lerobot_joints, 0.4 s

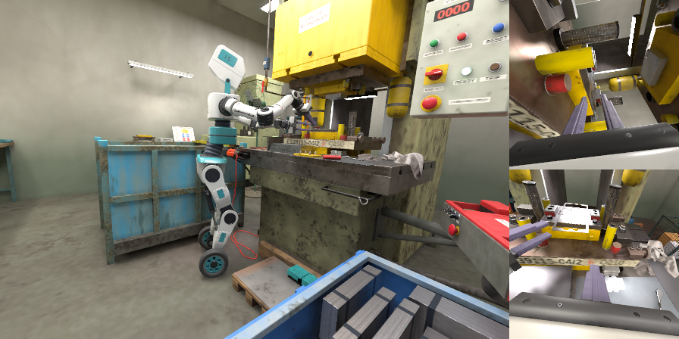R joints 59 57 -35 108 -121 71 23, 624 -290 992, 78 20 -59, 26 -97 1, 0. L joints 74 4 -83 77 -13 -63 -3, 715 -78 979, 99 -16 -5, 5 -1 100, 33. Torso joints 373. Base. Camera -150 -1609 890, 27 95 -16, 96 -26 4
{"right_j1.pos": 58.7, "right_j2.pos": 57.2, "right_j3.pos": -35.4, "right_j4.pos": 107.8, "right_j5.pos": -120.7, "right_j6.pos": 70.7, "right_j7.pos": 22.7, "right_grip.pos": 0, "left_j1.pos": 74.1, "left_j2.pos": 3.9, "left_j3.pos": -83.4, "left_j4.pos": 77.0, "left_j5.pos": -12.8, "left_j6.pos": -62.9, "left_j7.pos": -3.3, "left_grip.pos": 26, "t1.pos": 372.9, "forward.pos": 0.0, "left.pos": 0.0, "turn_left.pos": 0.0}

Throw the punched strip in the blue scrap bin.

{"right_j1.pos": 58.7, "right_j2.pos": 57.2, "right_j3.pos": -35.4, "right_j4.pos": 107.7, "right_j5.pos": -120.6, "right_j6.pos": 70.6, "right_j7.pos": 22.7, "right_grip.pos": 0, "left_j1.pos": 74.5, "left_j2.pos": 2.2, "left_j3.pos": -83.0, "left_j4.pos": 71.9, "left_j5.pos": -12.6, "left_j6.pos": -59.6, "left_j7.pos": -3.0, "left_grip.pos": 26, "t1.pos": 372.9, "forward.pos": -0.3, "left.pos": 0.0, "turn_left.pos": 0.0}
